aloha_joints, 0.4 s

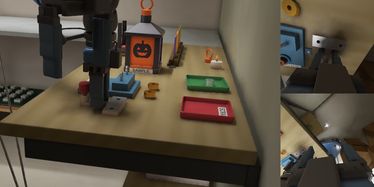R joints -16 26 81 0 -107 16, 570 -80 157, 0 0 -100, 0 -100 0, 94. L joints -14 3 89 0 -92 39, 443 122 19, 0 0 -100, 42 -91 0, 36. Torso joints 747. Camera 933 -463 280, -52 80 -31, 83 56 5
[-0.252, 0.053, 1.545, 0.000, -1.599, 0.685, 0.38, -0.271, 0.460, 1.412, 0.000, -1.873, 0.271, 1.00, 0.747]

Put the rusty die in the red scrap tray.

[-0.227, 0.016, 1.767, 0.000, -1.784, 0.660, 0.38, -0.272, 0.460, 1.414, -0.001, -1.874, 0.272, 1.00, 0.747]
